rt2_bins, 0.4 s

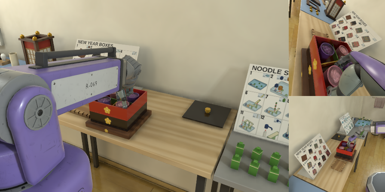R 609 128 121, 0 -2 -100, 71 70 -1, 58, tips 15 10 122, 25 83 123, 6 83 123, -8 29 67, -17 30 59. Base. Camera -148 -381 619, 79 42 -45, 47 -88 0

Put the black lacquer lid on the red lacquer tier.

0 132 125 151 128 128 128 81 128 129 128 127 129 128 128 128 128 127 129 134 127 129 132 128 128 128
